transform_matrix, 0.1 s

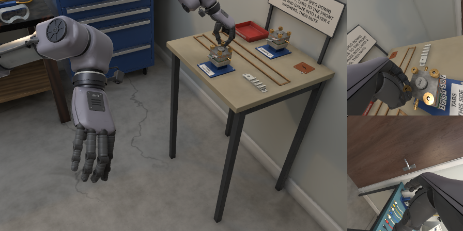R 338 -367 291, -13 -48 -87, 90 -42 9, 96, tips 15 -12 123, 26 105 124, 5 106 125, -16 106 122, -40 102 103. L 245 539 104, -1 1 -100, -95 -31 0, 10, tips 15 -35 123, 22 -60 125, 5 -58 125, -12 -41 57, -27 -38 53. Base. Camera 700 -662 797, -37 65 -66, 86 52 3
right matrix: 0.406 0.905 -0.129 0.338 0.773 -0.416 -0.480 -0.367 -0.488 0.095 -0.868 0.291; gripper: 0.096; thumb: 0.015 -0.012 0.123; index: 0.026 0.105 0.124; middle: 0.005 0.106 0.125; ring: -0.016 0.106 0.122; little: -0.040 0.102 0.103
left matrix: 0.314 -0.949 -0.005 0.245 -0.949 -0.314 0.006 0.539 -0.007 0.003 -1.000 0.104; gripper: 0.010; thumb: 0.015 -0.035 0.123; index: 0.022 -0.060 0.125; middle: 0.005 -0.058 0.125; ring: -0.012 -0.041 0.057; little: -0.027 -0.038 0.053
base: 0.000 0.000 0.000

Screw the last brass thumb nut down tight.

right matrix: 0.406 0.905 -0.129 0.339 0.772 -0.415 -0.481 -0.368 -0.488 0.096 -0.867 0.292
left matrix: 0.107 -0.994 -0.004 0.245 -0.994 -0.107 -0.003 0.539 0.002 0.004 -1.000 0.104; gripper: 0.000; thumb: 0.018 -0.061 0.112; index: 0.021 -0.044 0.119; middle: 0.005 -0.046 0.119; ring: -0.011 -0.041 0.057; little: -0.027 -0.039 0.052
